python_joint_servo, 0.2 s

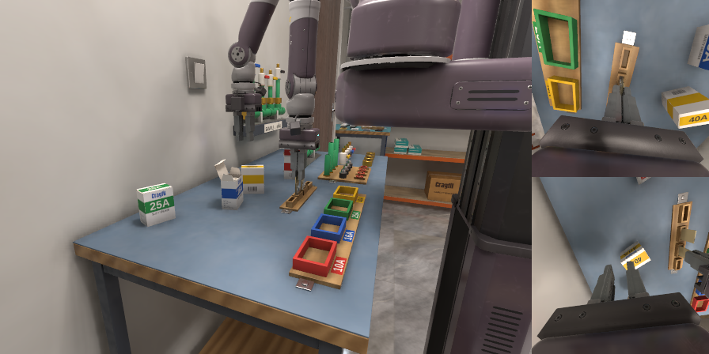R joints -11 36 17 100 1 27 -80, 446 -114 1010, -2 1 -100, -100 0 2, 24. L joints -52 60 -8 125 -1 2 -37, 264 -72 924, 0 0 -100, 100 0 0, 6. Torso joints 845. Base. Camera 56 609 1121, 39 -88 -28, -91 -41 0
right.servo_j([-0.188, 0.637, 0.305, 1.739, 0.018, 0.472, -1.396])
right.gripper.move(0.024)
left.servo_j([-0.910, 1.051, -0.140, 2.190, -0.012, 0.043, -0.653])
left.gripper.move(0.006)
torso.move(0.845)
base.move(0.000, 0.000, 0.000)

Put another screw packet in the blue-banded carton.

left.servo_j([-0.910, 1.051, -0.140, 2.190, -0.006, 0.045, -0.664])
left.gripper.move(0.004)
